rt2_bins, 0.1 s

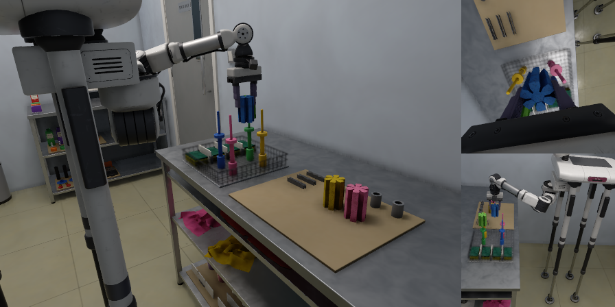R 663 165 271, 1 0 -100, -100 0 -1, 53. Base. Camera 66 -739 471, 47 81 -33, 85 -52 -5

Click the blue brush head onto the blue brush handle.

0 125 144 136 128 128 128 159 128 128 128
